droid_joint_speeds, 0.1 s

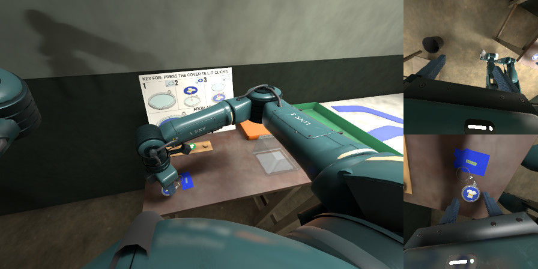R joints 85 15 -97 109 -98 84 -19, 351 8 39, 1 0 -100, -92 -39 -1, 56. L joints 101 -11 64 99 74 115 87, 353 456 301, 0 0 -100, 0 -100 0, 110. Torso joints 384. Base. Head -20 43. Camera 107 -28 468, 69 -25 -68, -34 -94 0

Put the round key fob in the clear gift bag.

[0.00, 0.00, 0.00, 0.00, 0.00, 0.00, 0.00, 0.43, 0.00, 0.00, 0.00, 0.00, 0.00, 0.00, 0.00, 0.00, 0.000, 0.000, 0.000, 0.00, 0.00, 0.00]
